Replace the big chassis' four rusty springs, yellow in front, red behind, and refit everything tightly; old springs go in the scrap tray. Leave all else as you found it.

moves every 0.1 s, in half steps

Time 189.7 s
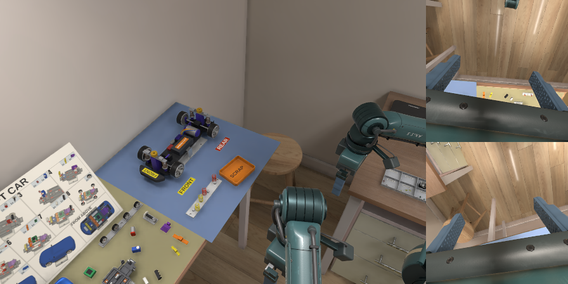C545 R586676385499600500435500424110e656648385 L531664320500600500435500424110e525633249

hold
R500496500 L500498500
R500488500e500488500 L500488500e500488500
R500476500e500476500 L500476500e500474500
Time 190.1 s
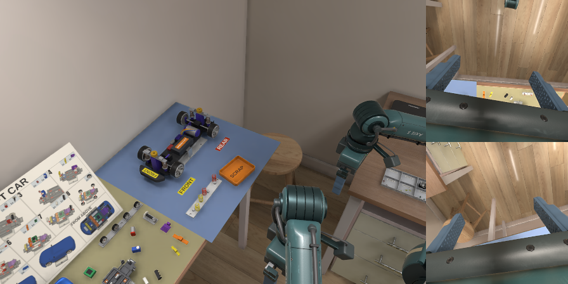C545 R586674385499600500435500424110e656648385 L531662320500600500435500424110e525632249

R500466500e500464500 L500464500e500462500
R500456500e500458500 L500456500e500458500
R500448500e497454498 L500448500e502456504
R500448500e497454498 L500448500e502456504
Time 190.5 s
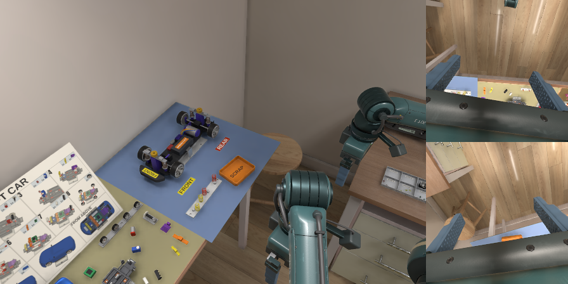C545 R586665385499600500435500424110e656639384 L531652320500600500435500424110e525624249

R500454500e498456499 L500454500e502458501
R500460500e500458500 L500460500e500458500
R500460500e500458500 L500460500e500458500
R500458500e500458500 L500458500e500458500
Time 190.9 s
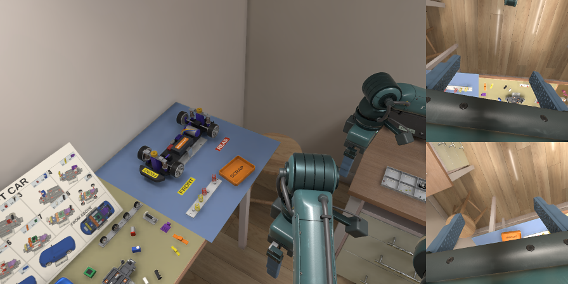C545 R586656385499600500435500424110e656630384 L531643320500600500435500424110e526615249

R500460500e500460500 L500460500e498458499
R500458500e500458500 L500460500e500458500
R500458500e500458500 L500458500e500458500
R500456500e500458500 L500456500e500458500
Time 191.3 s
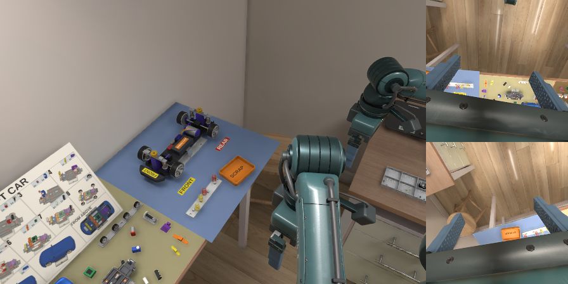C545 R586647385499600500435500424110e656621384 L531635320500600500435500424110e526606249

R500458500e499458502 L500458500e500458500
R500460500e500458500 L500460500e498458499
R500460500e502458501 L500460500e498458499
R500458500e500458500 L500458500e500458500
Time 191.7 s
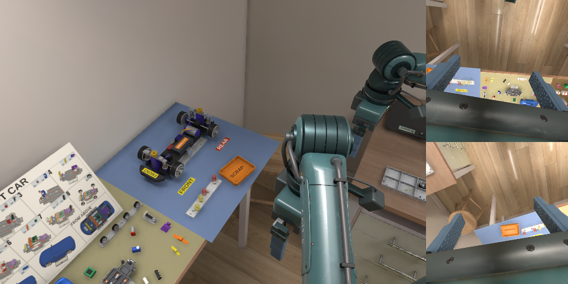C545 R586638385499600500435500424110e656612384 L531626320500600500435500424110e525597249

R500458500e500458500 L500458500e500458500
R500460500e500458500 L500460500e500458500
R500468500e503462502 L500468500e497458498
R500480500e503472502 L500480500e497468498
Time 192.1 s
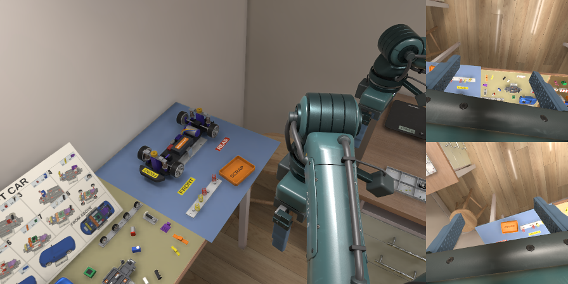C545 R586630385499600500435500424110e656604384 L531618320500600500435500424110e525588249

hold
L500498500
hold
hold
hold
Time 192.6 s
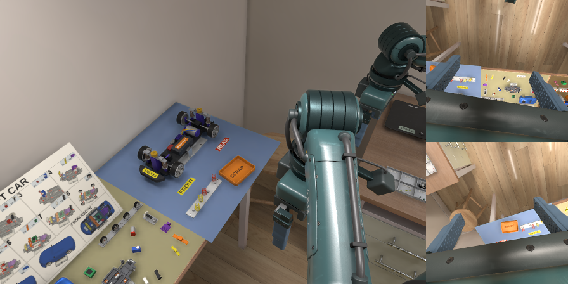C545 R586630385499600500435500424110e656602385 L531618320500600500435500424110e525587249

R500498500
B505499500
B513496501
B523493502
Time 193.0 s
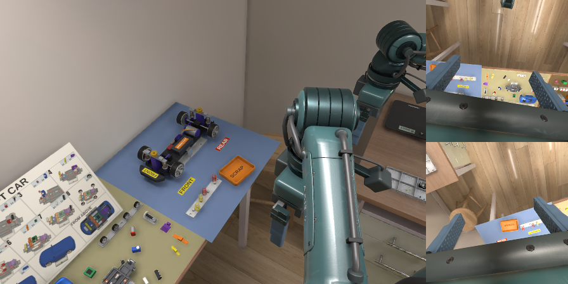C545 R584629388499600501436500423110e655602387 L530617322500600500435500424110e524587251

B531490503
B540487503
B548485504
B554483505
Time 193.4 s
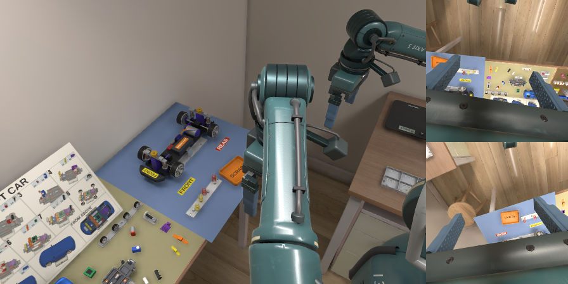C545 R573630403499600500436500423110e645602401 L519618337500600500436500423110e515587264

B559482505
B563481505
B566480505
B568479506
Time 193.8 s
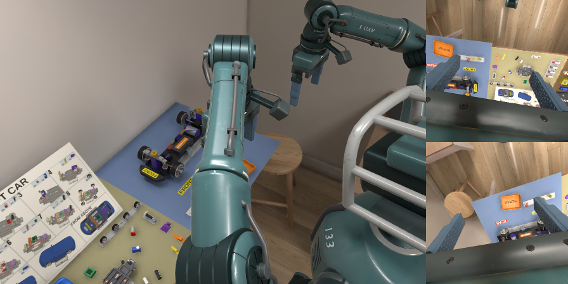C545 R556630427499600500438500422110e628602425 L503618360500600500437500422110e501587286

B568479506
B567479506
B564480505
B560481505
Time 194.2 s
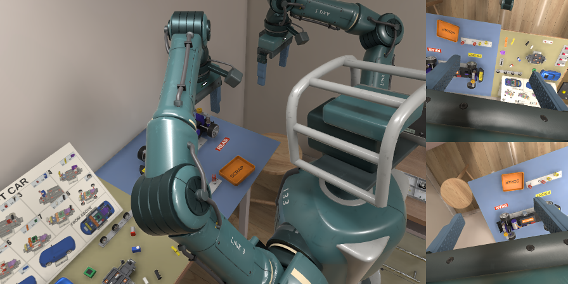C545 R538630451499600500439500421110e610602450 L486618383500600500439500421110e485587309

B556483505
B550485504
B542487504
B534489503
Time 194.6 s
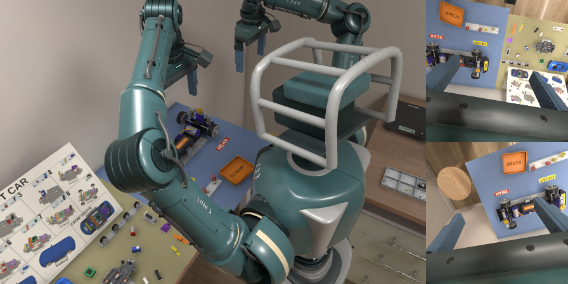C545 R524630468499600500440500420110e596602469 L473618399501600500440500420110e472587326

B526492502
B517495501
hold
hold
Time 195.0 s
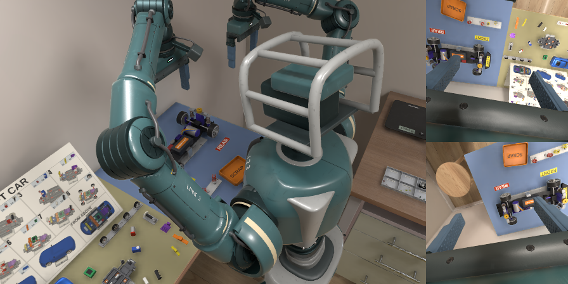C545 R520630473499600500440500420110e590602476 L469618404501600500440500420110e468587332

hold
hold
hold
hold
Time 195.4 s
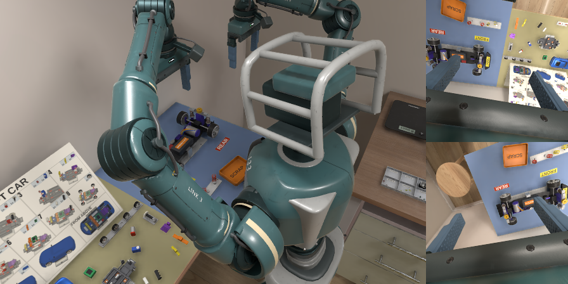C545 R520630472499600500440500420110e591602475 L470618404500600500440500420110e468587332

hold
hold
hold
E500501
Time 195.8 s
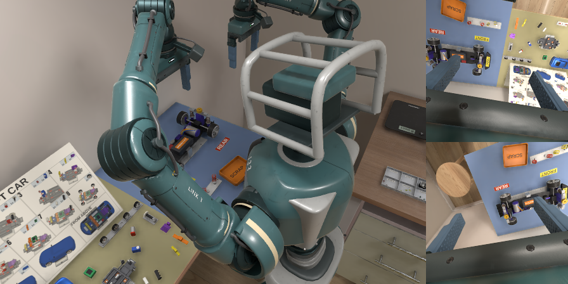C545 R520630472499600500440500420110e590602475 L470618404500600500440500420110e468587332

E501516
E503543
E505572
E506586
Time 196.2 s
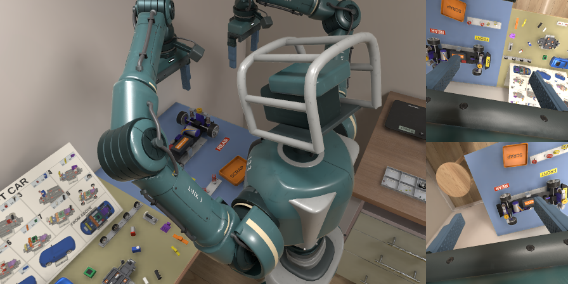C545 R520630472499600500440500420110e591602475 L470618403500600500440500420110e468587332

E506579
E504552
hold
hold
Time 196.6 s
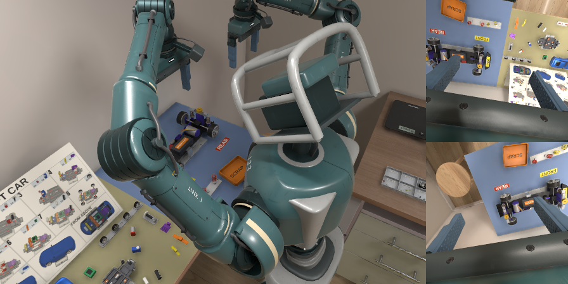C545 R520630472499600500440500420110e591602475 L470618403500600500440500420110e468587332

hold
hold
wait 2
R495508503500526500475e492510512 L496510505500516500475e478514507
R489518506500556500500e487520521 L491522511500534500500e461524514
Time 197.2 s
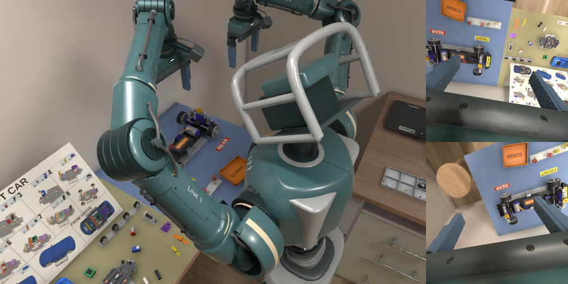C545 R520630472499600500435500424105e590603476 L470618404500600500437500423106e466587333

R478534516500584500500 L482540521500552500500e457530519
R470546522500600500500e483512514 L478556528500562500500e459532523
R464558527500608500500e475512513 L474570533500568500500e458536527
R457566531500610500500e470518519 L469578539500568500500e458540530
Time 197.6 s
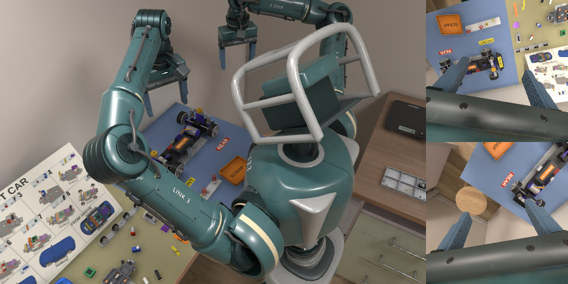C545 R514639476500600500402500481085e586606480 L465629409500600500411500455085e457594337

R454570532500610500500 L467580541500568500500e458542533
R454570532500610500500e466514515 L469580542500566500500e461544533
R457570531502610501500e464518517 L469580542500568500500e466546534
R457570531502610501500e462526520 L467580541502568501500e468548533
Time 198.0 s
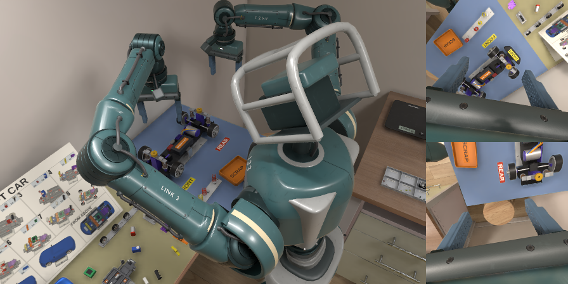C545 R505654483500600500418500557085e579609483 L459646418500600500400500503085e449604344

R456570533502610501500e460526518 L467580541502568501500e471550533
R454570532500610500500e457528519 L469580539500568500500e474550533
R455570530502610501500e457536519 L469580539500568500500e477552536
R455570530502610501500e456532514 L467582541502568501500e480552535
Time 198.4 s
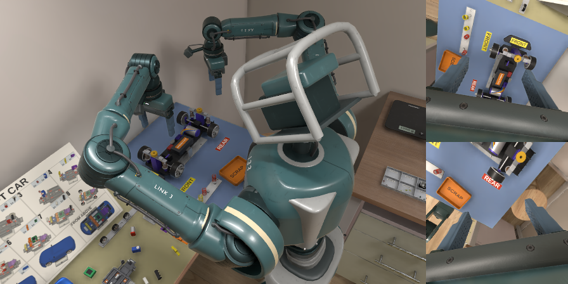C545 R495669490500600500484500599085e570615487 L452663426500600500413501550085e444614352

R455570530502610501500e454534513 L469582542502566501500e484552537
R455570530503608500500e452530509 L467578541500566500500e488552538
R457572531503610500500e451530505 L467580541500568500500e491554537
R457568531502610501500e451534505 L467580541502568501500e495554536
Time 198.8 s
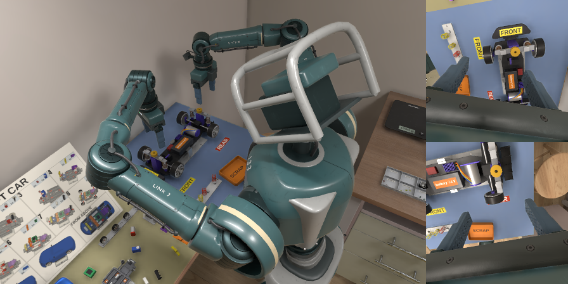C545 R486684496501600500559499581085e560622489 L445681434500600499447501585085e441626360

R459562528502610501500 L473574537502568501500e498550533
R465554525502606501500e460532500 L475564534502566501500e501544530
R477538517502592501500e473528503 L482546524500558500500
R485524511502572501500 L488530514500544500500
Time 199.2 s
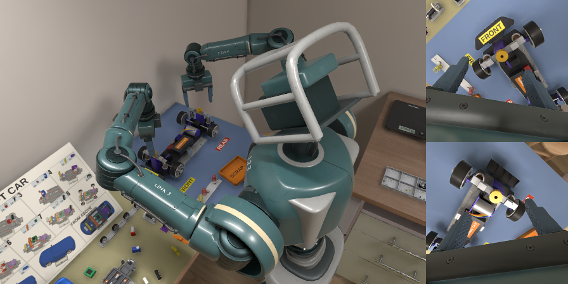C545 R478695501500600500598500519085e551628489 L440695441500600500491501600085e441635366

R493510505502542501500 L495512506502524501500
L499502502502508501500
L500498500
R500498500 L500500500500500500500
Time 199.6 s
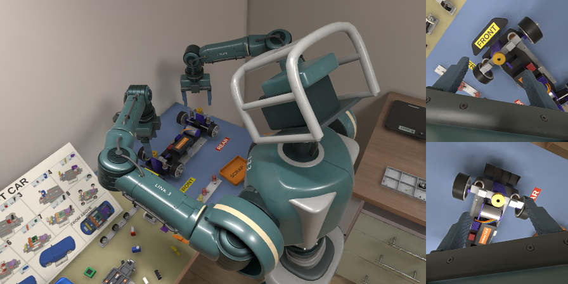C545 R478696502500600500600500501085e550629489 L440696442500600500502500600085e441636367

L500500500
R500500500500506500460 L500500500500506500460
R500502500500540500460 L499502502500538500460
R502506501500578500460e500502500 L499506502500572500460
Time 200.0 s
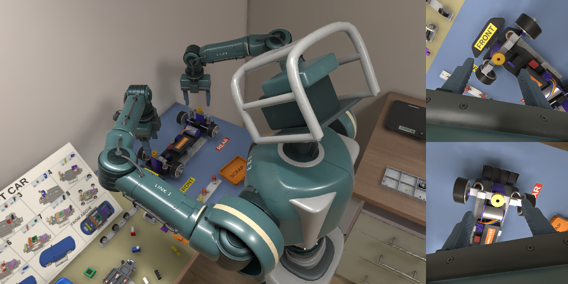C545 R478696502500600500598500482070e550629489 L439696442500600500520500598066e441637367

R502506501500598500460e500508503 L499508502500590500462
R503506503500602500468 L499506502500594500500
R503506503500602500500 L497506503500594500500e500506500
R500508503500602500500 L496506502500594500500
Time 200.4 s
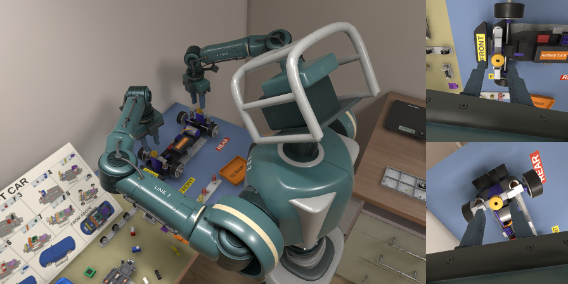C545 R478698502500600500561500421034e550629489 L439698442500600500576500565033e441640367

R500508503503602500500 L496508502502594501500
R502506501503596500500 L499508502502588501500
R500502500500562500500 L499504502500556500500e502500501
L500500500500522500500
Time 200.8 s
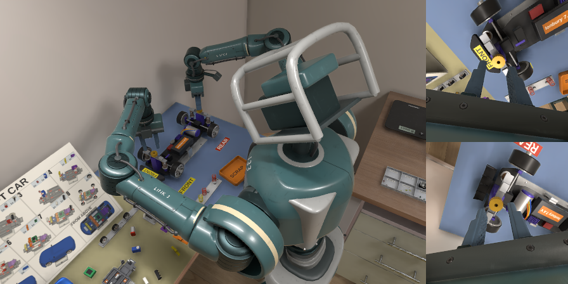C545 R478699503500600500511500401033e550628488 L439699443500600500598500520033e440641368

hold
hold
R502512501 L503508500
R503522503 L504518501
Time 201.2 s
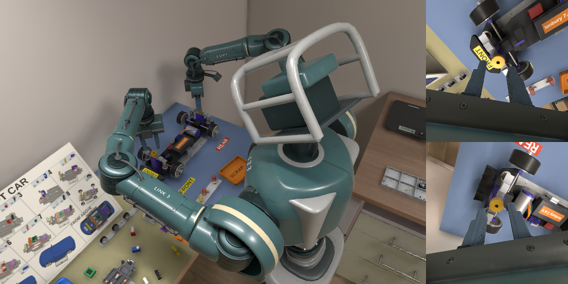C545 R478700503500600500511500401033e549628488 L439700443500600500598500519033e440641367

R503528503 L504528501
R499526502500500500467 L502532501
R500516500 L500530500
L500522500500500500467
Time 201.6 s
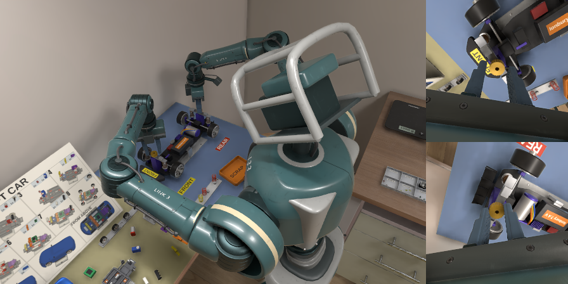C545 R478704503500600500511500401022e549630489 L439706443500600500598500519033e440644368

L500512500
hold
hold
R502502501500492500500
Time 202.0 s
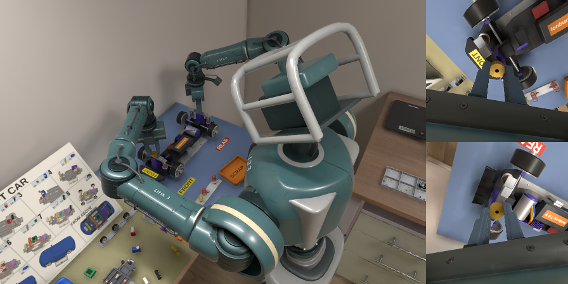C545 R478704503500600500511500401022e549630489 L439707443500600500598500519022e440645368

R502502501500450500500
R502502501500406500500 L500500500500492500500
R502502501500382500500 L500500500500450500500
R502502501500374500500e503510505 L500500500500404500500e502492501
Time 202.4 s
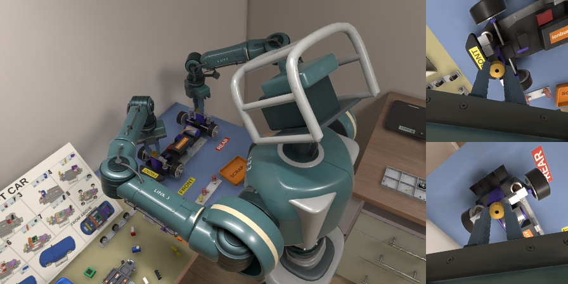C545 R478704503500600500570500429022e550632490 L439707443500600500591500542022e440645368

R500502503498374499500 L500500500500380500500
R500502503498376499500 L500500500500376500500
R500502503498376499500 L500500500498376499500e503492500
R500502503498376499500 L500500500500376497500
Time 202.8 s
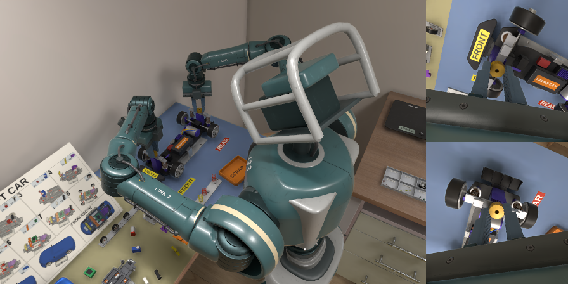C545 R478704503499600500599501510022e551635491 L439707443499600500525500597022e440644368

R500502503498376499500 L500500500501376498500e502488501
R500502503500376497500 L500500500501376498500
R499502502501376498500 L500500500501376498500e503486503
R499502502500374500500 L500500500501376498500
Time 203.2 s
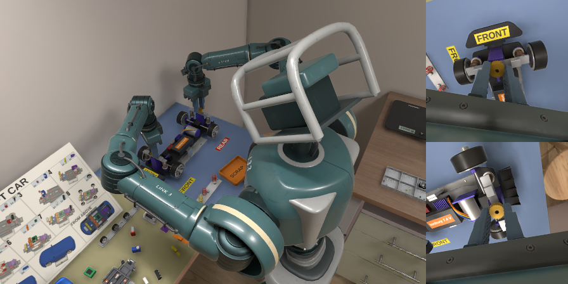C545 R478704503500600500564500577022e552637492 L439707443499600500449500586022e441641368

R499502502500374500500e499506502 L500502500501376498500
R499502502500376500500 L500502500501376498500
R499502502500376500500 L500502500501376498500e503488503
R499502502498376499500 L500502500501376498500
